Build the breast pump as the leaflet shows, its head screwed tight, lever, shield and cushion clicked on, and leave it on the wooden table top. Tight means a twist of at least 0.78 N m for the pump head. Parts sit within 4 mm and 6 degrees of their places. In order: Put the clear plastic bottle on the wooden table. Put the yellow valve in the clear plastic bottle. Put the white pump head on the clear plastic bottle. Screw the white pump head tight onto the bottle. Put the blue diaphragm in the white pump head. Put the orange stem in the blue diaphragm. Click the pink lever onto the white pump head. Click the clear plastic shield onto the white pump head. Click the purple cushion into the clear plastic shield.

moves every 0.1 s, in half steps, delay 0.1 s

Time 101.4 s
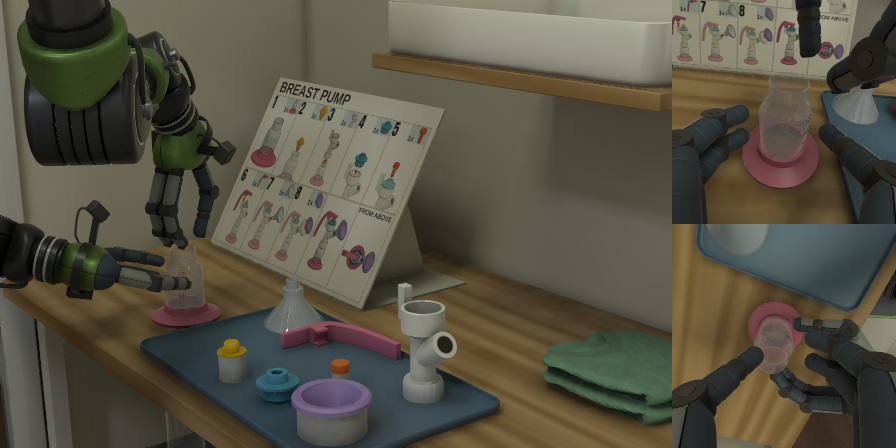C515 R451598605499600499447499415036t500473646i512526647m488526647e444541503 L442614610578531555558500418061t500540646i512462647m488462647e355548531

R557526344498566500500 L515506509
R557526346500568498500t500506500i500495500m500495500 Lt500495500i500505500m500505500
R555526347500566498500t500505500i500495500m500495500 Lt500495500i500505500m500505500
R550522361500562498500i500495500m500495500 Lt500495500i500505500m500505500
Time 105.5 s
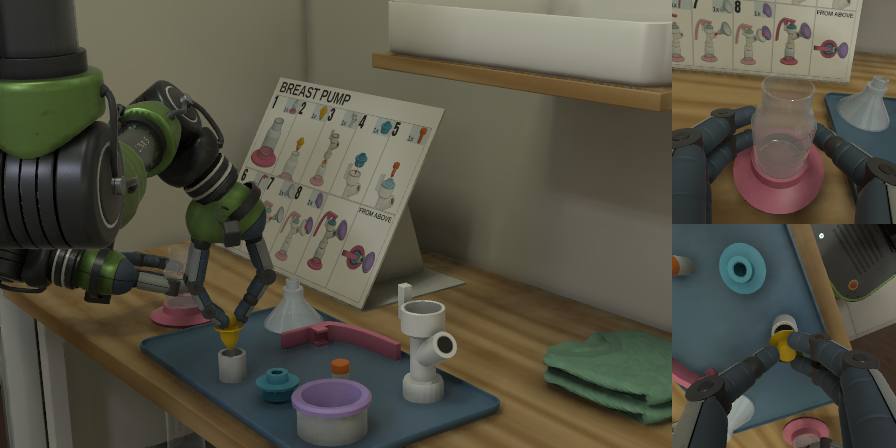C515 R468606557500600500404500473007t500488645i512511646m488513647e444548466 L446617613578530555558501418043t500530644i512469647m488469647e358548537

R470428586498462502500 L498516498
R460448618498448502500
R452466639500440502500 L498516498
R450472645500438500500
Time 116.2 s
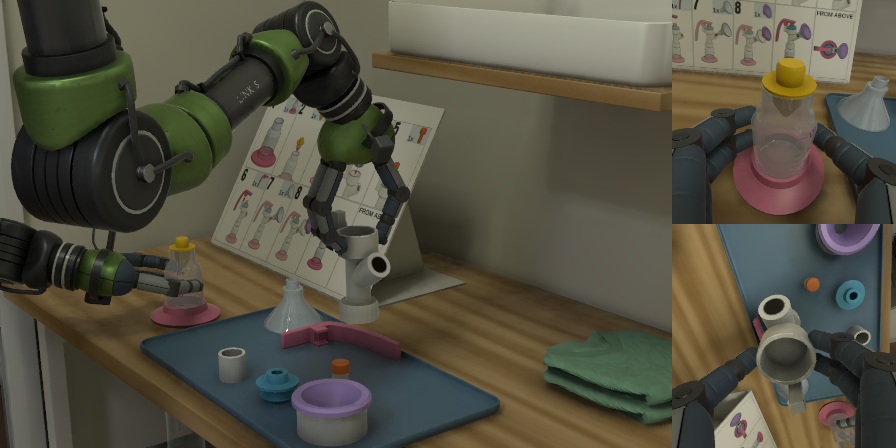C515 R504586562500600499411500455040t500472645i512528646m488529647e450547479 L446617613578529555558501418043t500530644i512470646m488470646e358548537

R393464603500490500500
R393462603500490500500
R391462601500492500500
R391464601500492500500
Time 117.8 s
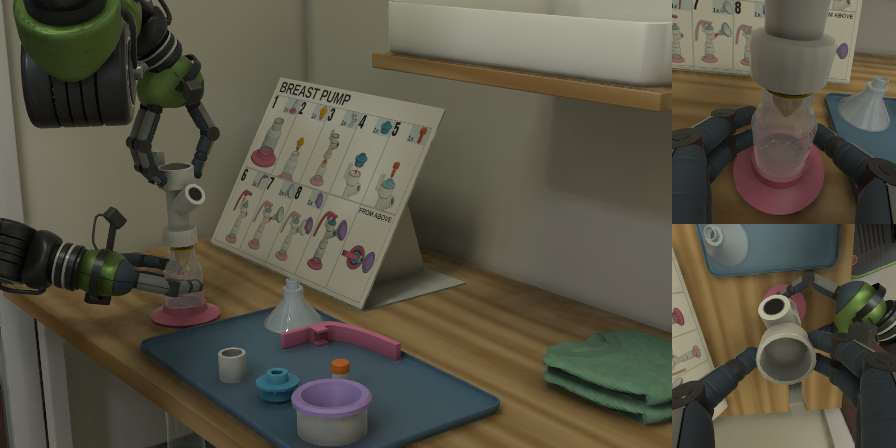C515 R447579613500600500419500442040t500472645i512528646m488529647e440533518 L446617613578529555558501418043t500530644i512470646m488470646e358548537

hold
hold
R502500500
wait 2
R504500500
R506500500500500502500
R506502498
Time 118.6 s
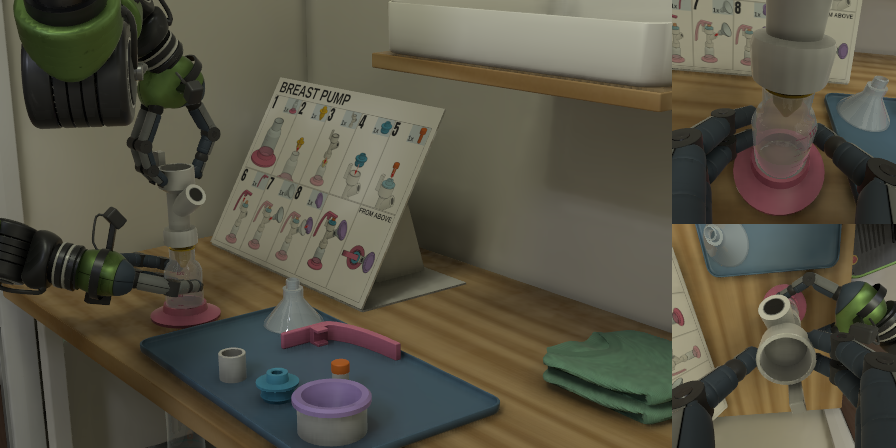C515 R447579613500600500419500442040t500472645i512528646m488529647e440533518 L446617613578529555558501418043t500530644i512470646m488470646e358548537

R504504498
R502506498
R502508500
R502510500
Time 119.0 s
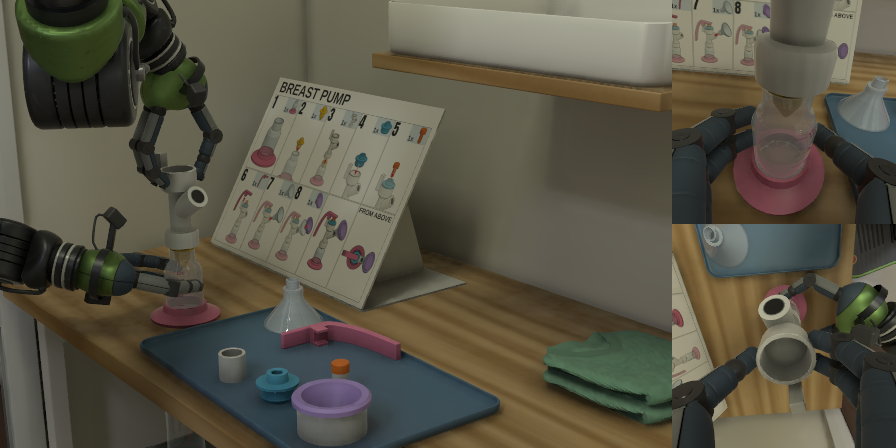C515 R448579613499600500419499442040t500472645i512528646m488529647e440533518 L446617613578529555558501418043t500530644i512470646m488470646e358548537

R502512500
R502512500
R500512500
R500514500
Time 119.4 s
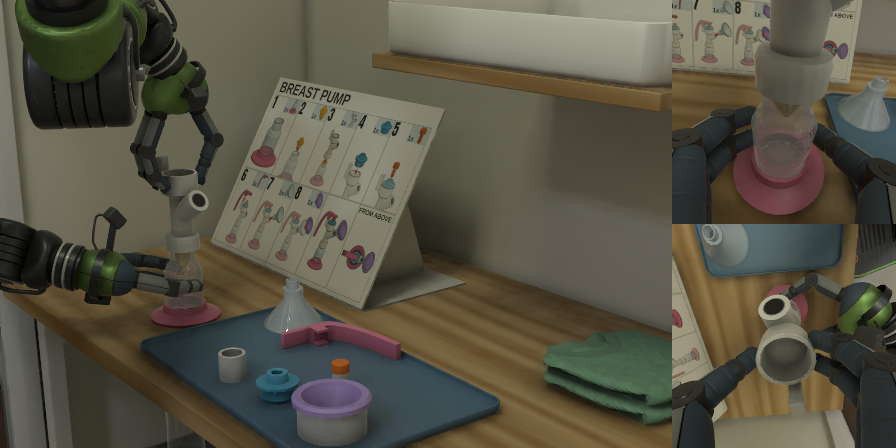C515 R448581613499600500419500442040t500472645i512528646m488529646e440533518 L446617613578529555558501418043t500530644i512470646m488470646e358548537

R500500500 L500500500500500500500
hold
hold
R500500498
hold
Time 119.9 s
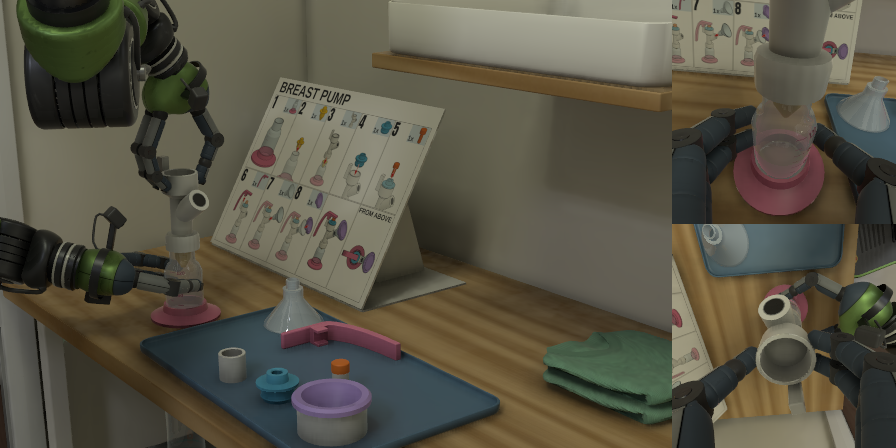C515 R448581614499600500419499442040t500472645i512528646m488529646e440533518 L446617613578529555558501418043t500530644i512470646m488470646e358548537

hold
R498500496502500500500
R498498496 L500502498
R498498496504500500500
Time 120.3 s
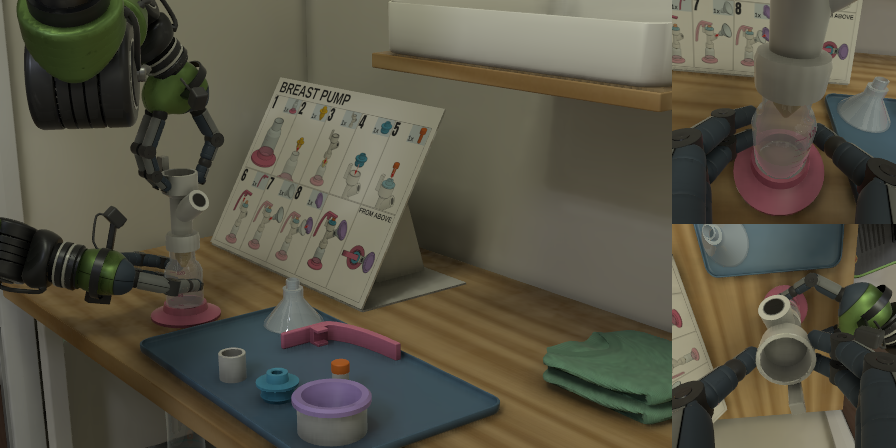C515 R448581613499600500419499442040t500472645i512528646m488529646e440533518 L446617613578529555558501418043t500530644i512470646m488470646e358548537

hold
R498500498
hold
hold
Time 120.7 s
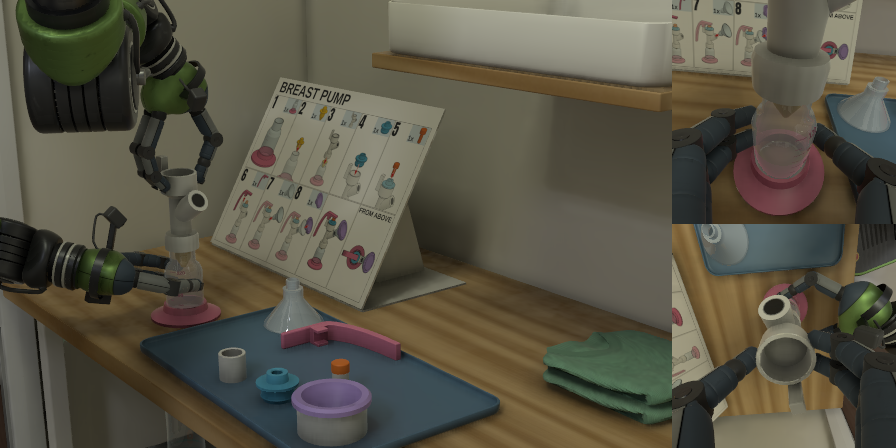C515 R447581613499600501419500442040t500472645i512528646m488529646e440534517 L446617613578529555558501418043t500530644i512470646m488470646e358548537

R498500498
hold
R498500496
hold
R500500494
R502500494
hold
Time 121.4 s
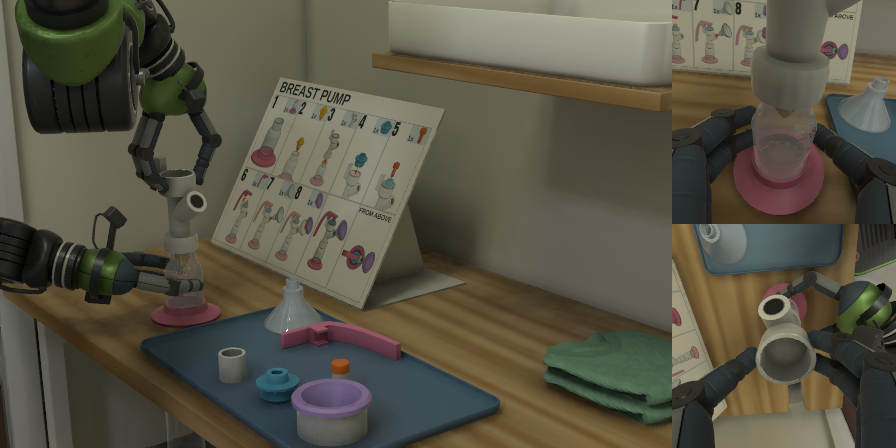C515 R447581613499600501419500442040t500472645i512528646m488529646e440534516 L446617613578529555558501418043t500530644i512470646m488470646e358548537

R504500498
hold
hold
R502498500
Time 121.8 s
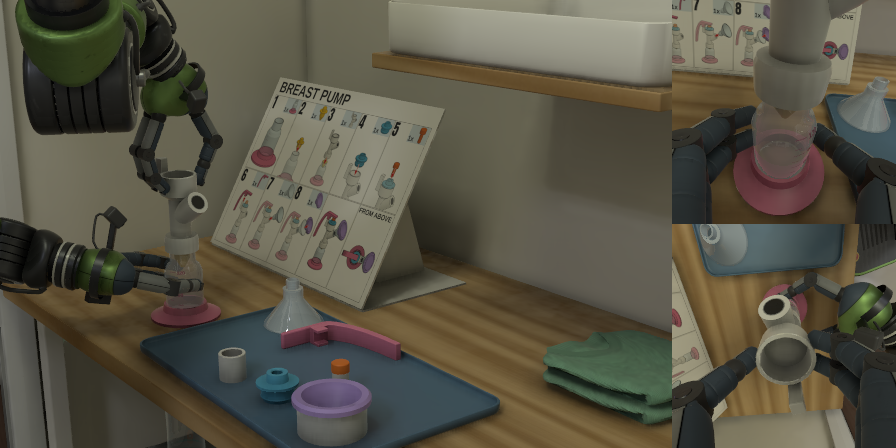C515 R448581613499600501419500442040t500472645i512528646m488529646e440534516 L446617613578529555558501418043t500530644i512470646m488470646e358548537

R500498500
hold
R498502498
R498506496
R498508496
hold
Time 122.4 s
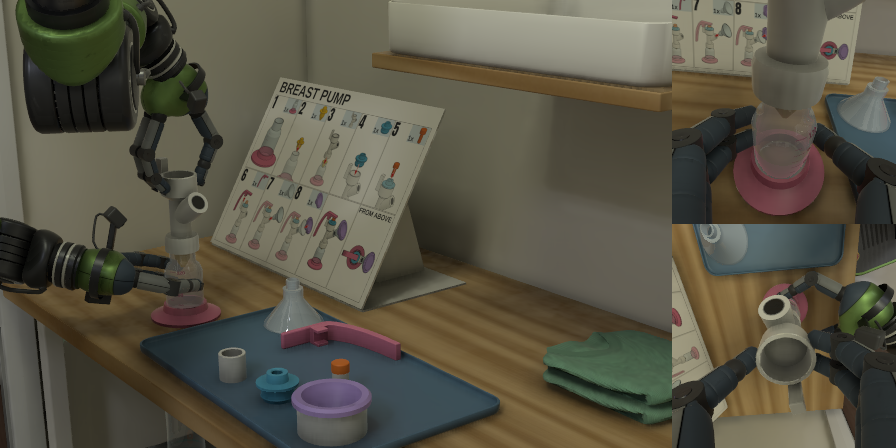C515 R447581613499600501419500442040t500472645i512528646m488529646e440534516 L446617613578529555558501418043t500530644i512470646m488470646e358548537

hold
hold
hold
hold
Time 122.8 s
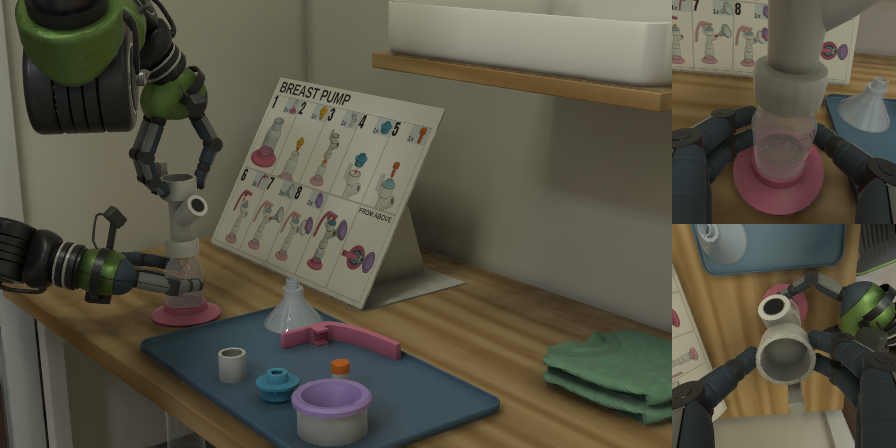C515 R447582613499600502419500442040t500471645i512528646m488529646e440534516 L446616613578529555558501418043t500530644i512470646m488470646e358548537

L500504498
L500506498
L500510498
L500512498
L500514498
L500518498
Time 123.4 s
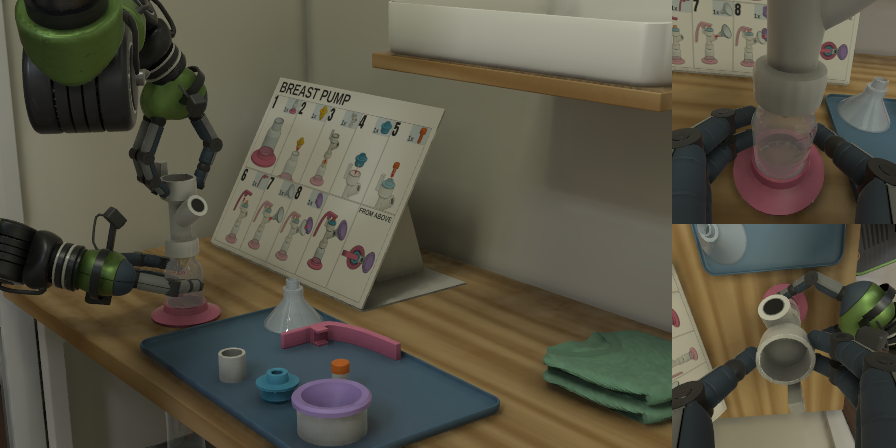C515 R447582613499600502419500442040t500471645i512528646m488528646e440534516 L446617613578528555558501418043t500530644i512470646m488470646e358548537

hold
L498520498
hold
hold
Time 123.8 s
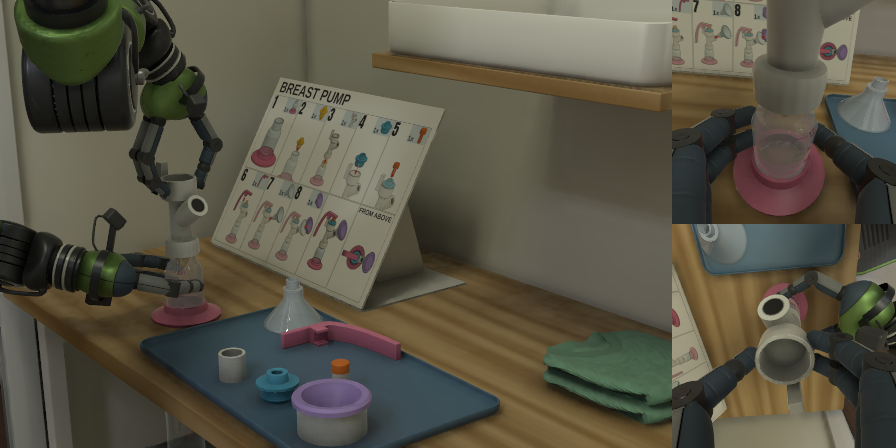C515 R447582613499600502419500442040t500471645i512528646m488528646e440534517 L446617613579528555557501418043t500530644i512470646m488470646e359548538

hold
R502498496500510500500
R500498496500526500500
R500500496500550500500
R500500496498570500500
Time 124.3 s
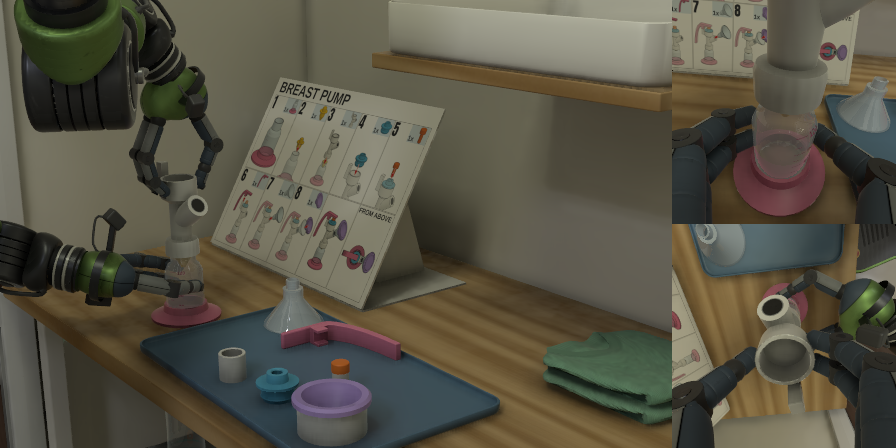C515 R447582613499600502416500446040t500471645i512527646m488528646e440533517 L447617613579528555557501418043t500530644i512470646m488470646e359548538

R500500496498580500500
R500498496498576500500
R500498496500558498500
R500500496500538498500t500515496i500488497m500488497
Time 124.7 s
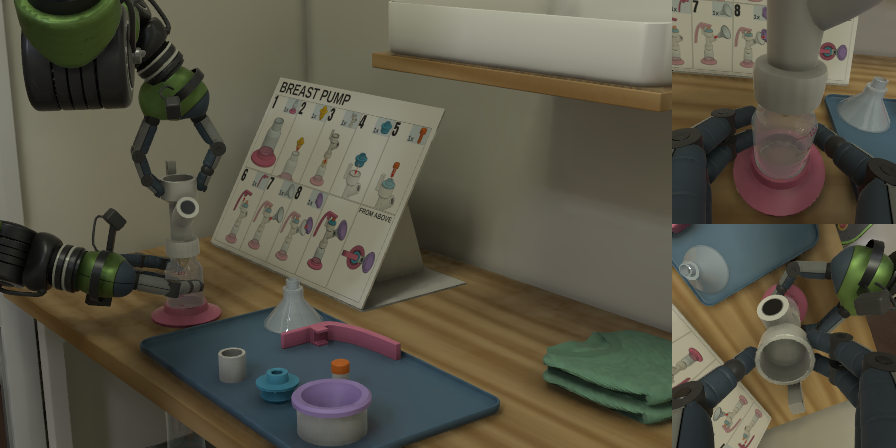C515 R447583613500600502401500484040t500471645i512527646m488528646e439529524 L447617613579528555557501418043t500530644i512470646m488470646e359548538

Rt500505499i500496499m500496499
Rt500499500i500501500m500501500
Rt500498500i500502500m500502500
Rt500497500i500503500m500503500
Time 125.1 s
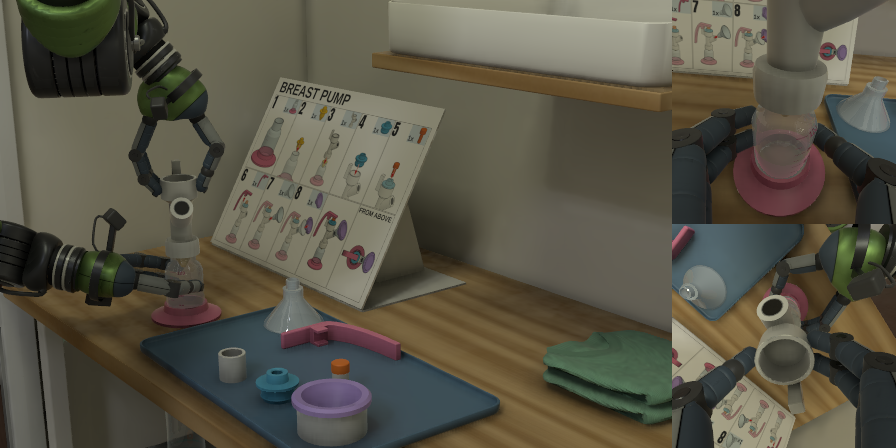C515 R447583613501600502400501500042t500469645i512528646m488529646e438527526 L447617613579528555557501418043t500530644i512470646m488470646e359548538

Rt500497500i500504500m500504500
Rt500492500i500508500m500508500
Rt500494500
Rm500504500
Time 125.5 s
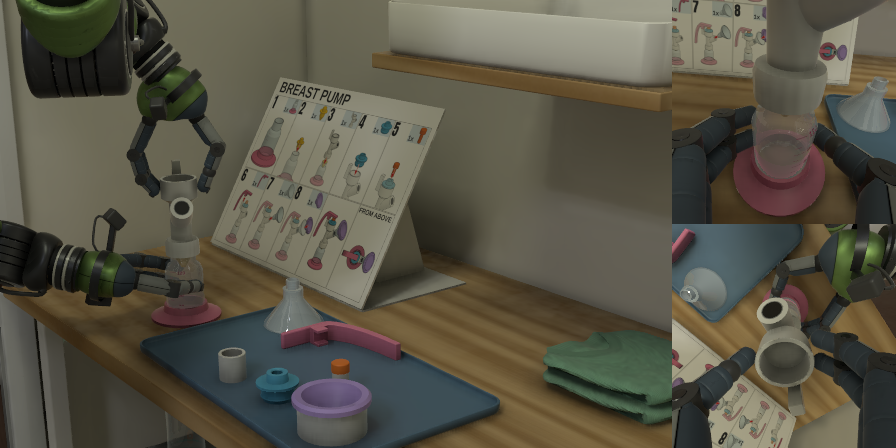C515 R447583613501600502400501500051t500465645i512533646m488534646e438527526 L447617613579528555557501418043t500530644i512470646m488470646e359548538

hold
R500496500
R500478500i500501500
R500458500
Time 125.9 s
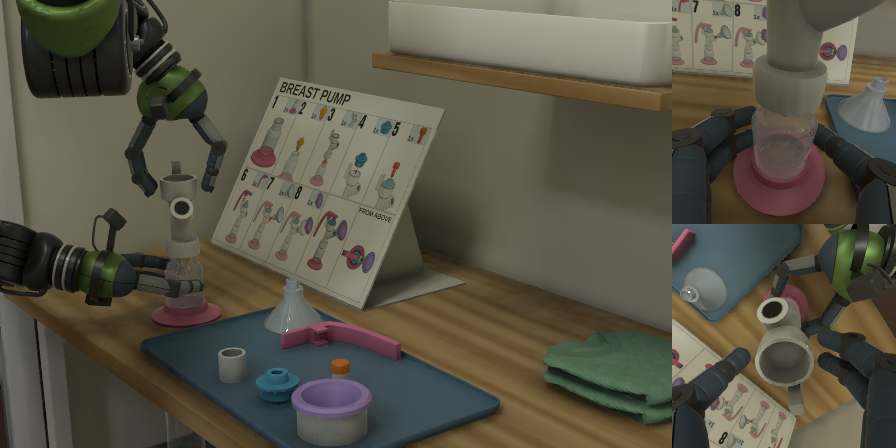C515 R447582613501600502400501500059t500461645i512537646m488538646e438527526 L447617613579528555557501418043t500530644i512470646m488470646e359548538

R502454500
R502460500
hold
R498490500498498502500
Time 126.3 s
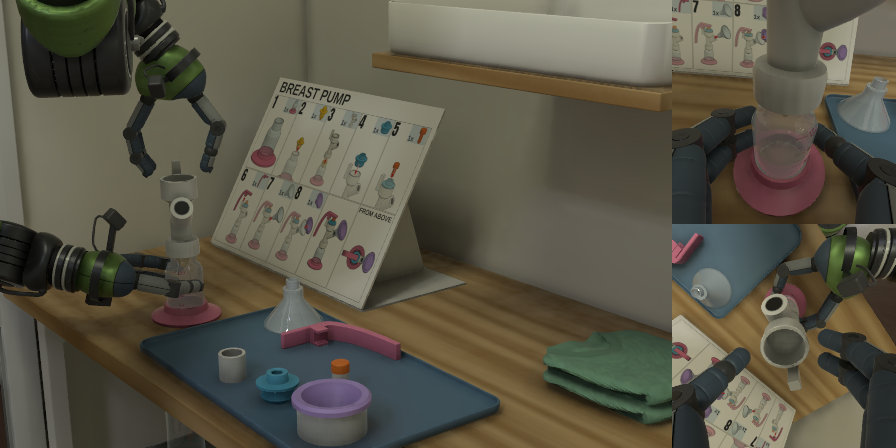C515 R447575613501600502400501500059t500461645i512538646m488538646e438527526 L447617613579528555557501418043t500530644i512470646m488470646e359548538

R488496497498486502500
R472496492498470500500
R457498485498452500500
R445498482498440500500
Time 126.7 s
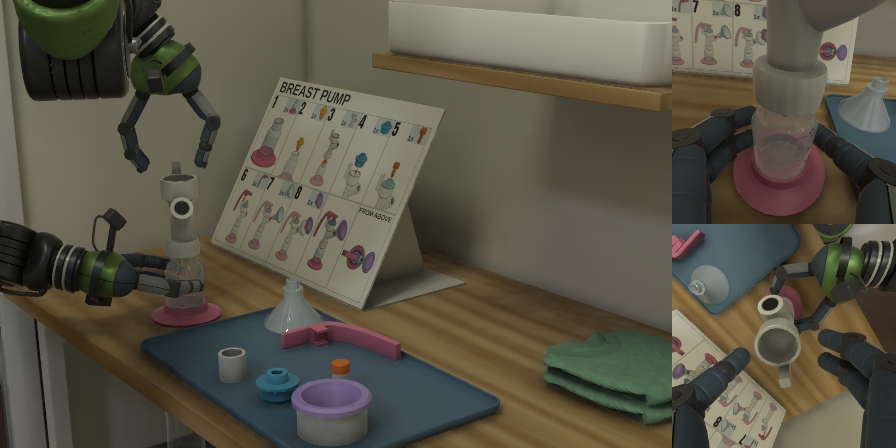C515 R444574612500600501400500490059t500461645i512538646m488538646e438527526 L447617613579528555557501418043t500530644i512470646m488470646e359548538

R445498482498434500500
R451498487498432500500
R462500491498432500500
R472502496500432500500
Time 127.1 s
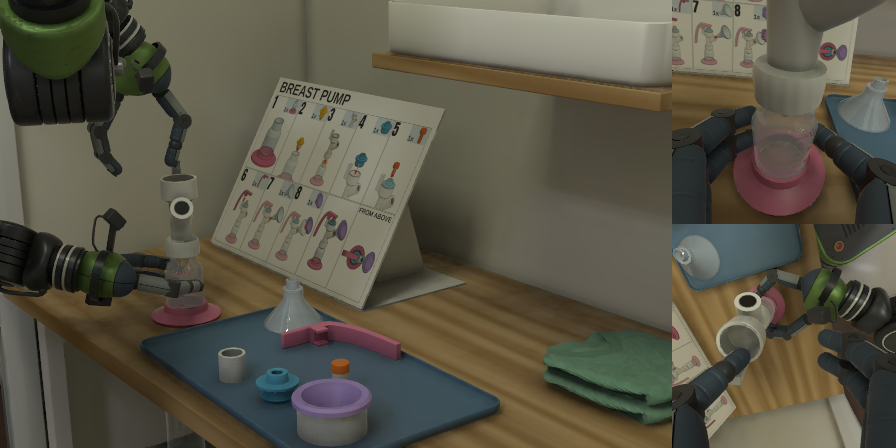C515 R435574609500600500411500454059t500461645i512538646m488538646e435532519 L447617613579528555557501418043t500530644i512470646m488470646e359548538

R480504497500438502500
R486504499500448502500
R492504499500468502500
R496504502500484500500
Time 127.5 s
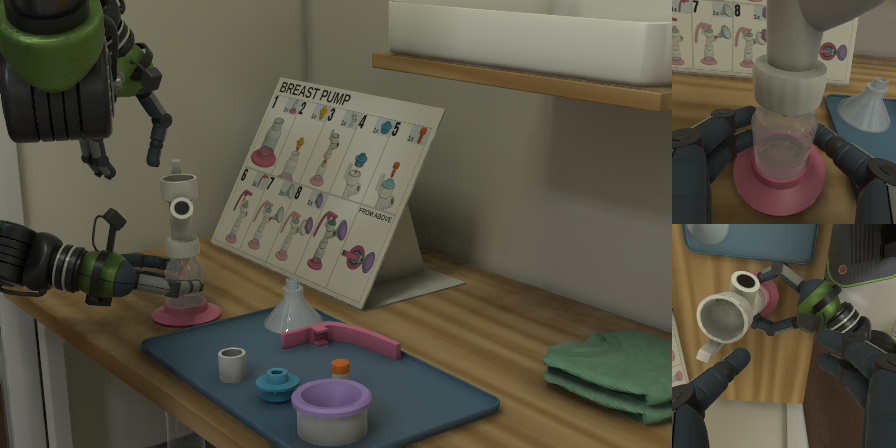C515 R432574608500600499432500426059t500461645i512538646m488538646e435535513 L447617613579528555557501418043t500530644i512470646m488470646e359548538

R500512500
R502520502
R513524517
R526520532
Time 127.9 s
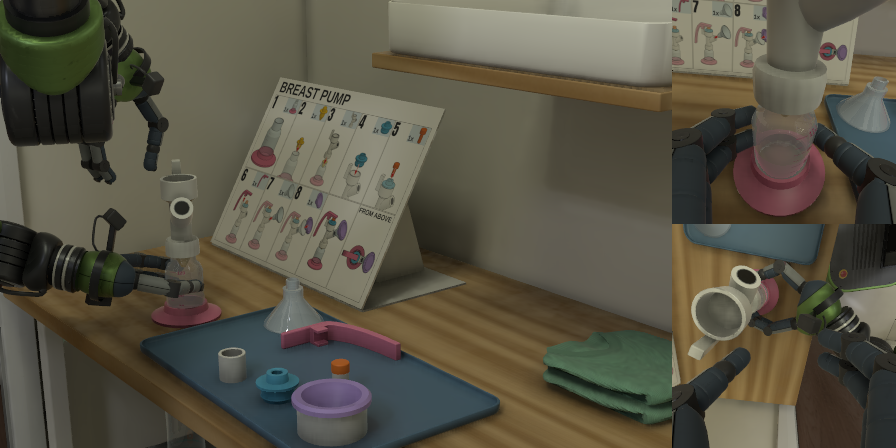C515 R431576609500600499435500424059t500461645i512538646m488538646e436536512 L447617613579528555557501418043t500530644i512470646m488470646e359548538

R541512539
R554506536
R563502520
R568502503
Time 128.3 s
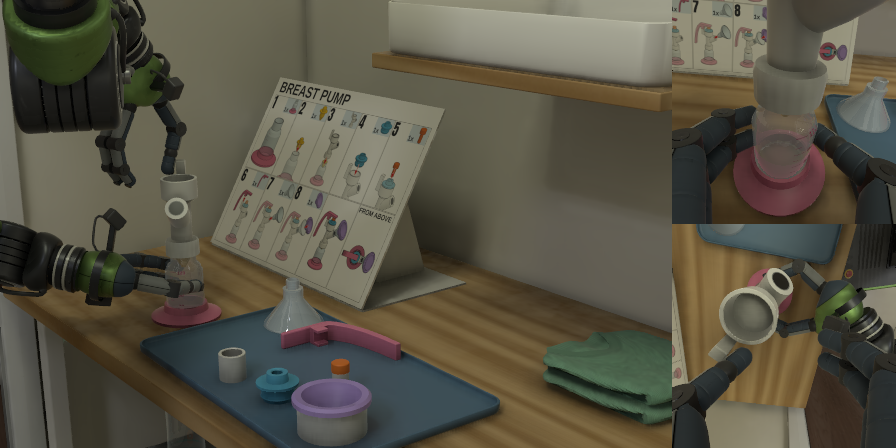C515 R438578614500600499435500424057t500463645i512538646m488538646e437534516 L447617613579528555557501418043t500530644i512470646m488470646e359548538

R565502482
R558502466t500497501
R546502449t500496501
R530502440t500496501
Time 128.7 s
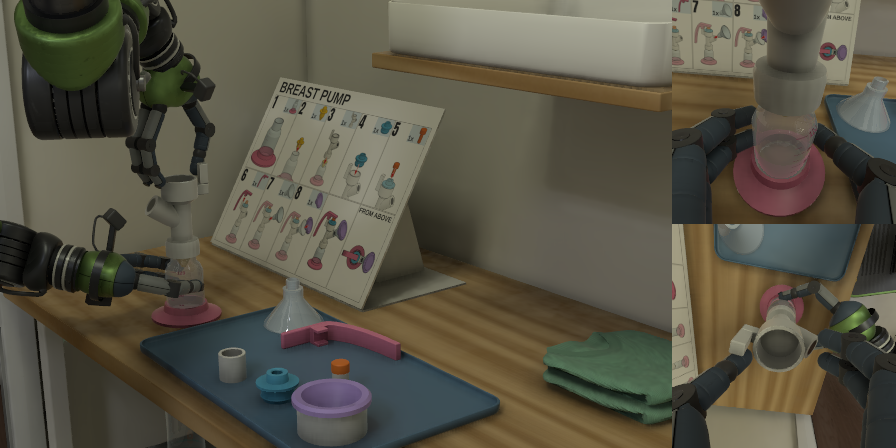C515 R447578612500600500436500424058t500462645i512538646m488538646e441535515 L447617613579528555557501418043t500530644i512470646m488470646e359548538

R509502432
R491502433t500499500
R470502440
R455502453t500503499
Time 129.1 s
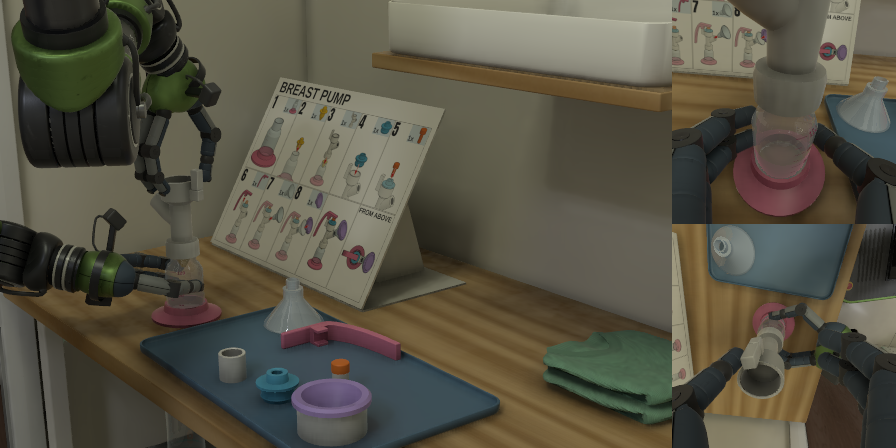C515 R449578601500600500435500424064t500456646i512538646m488538646e442540505 L447617613579528555557501418043t500530644i512470646m488470646e359548538

R444502470t500505499
R437502490t500506499
R435502510t500507499
R440502524t500508500
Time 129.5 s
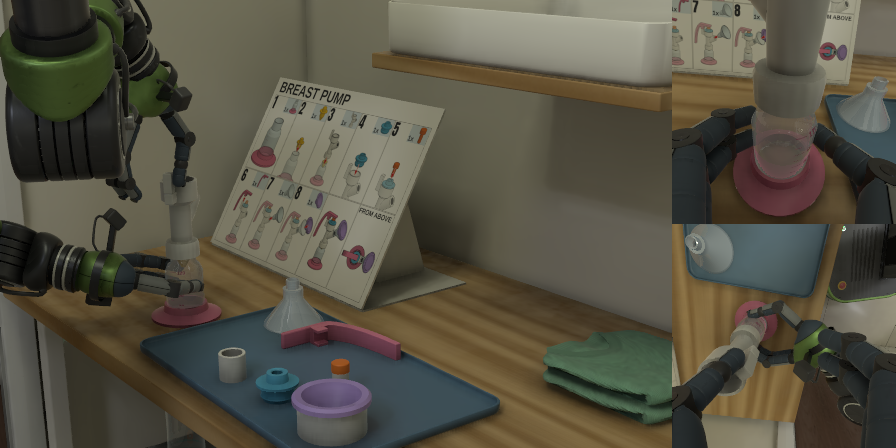C515 R440579597501600500435500424064t500457645i512538646m488538646e440542500 L447617613579528555557501418043t500530644i512470646m488470646e359548538

R458500525
R477500516t500506500
Rt500504500
Rt500502500
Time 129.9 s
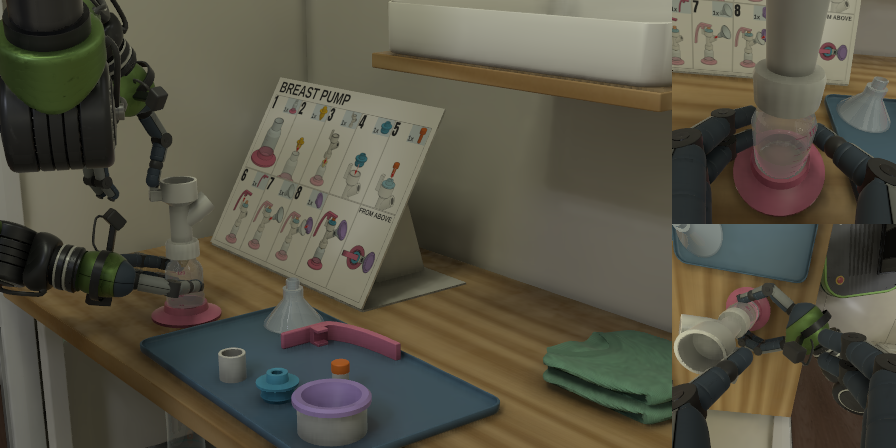C515 R434579599501600499435500424056t500464645i512538646m488538646e437540504 L447617613579528555557501418043t500530644i512470646m488470646e359548538

Rt500500501
Rt500499500
R495500514t500498500
R490502535t500497500
R490502555t500496500
